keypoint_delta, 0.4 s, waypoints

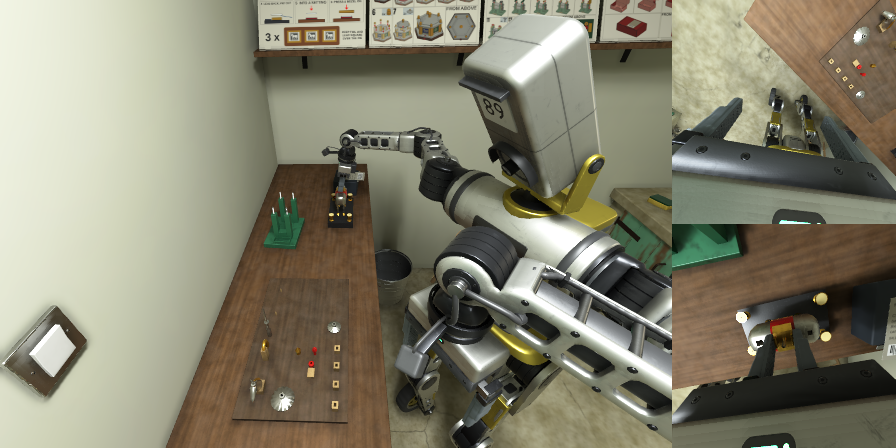R 3 670 1131, -18 98 1, 6 0 100, 26. L 129 430 221, 0 100 0, -47 0 88, 110. Base. Camera 809, -2 61 80, 100 3 0

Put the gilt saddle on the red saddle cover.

R500501500499499485501499515 L500500500 B500500500
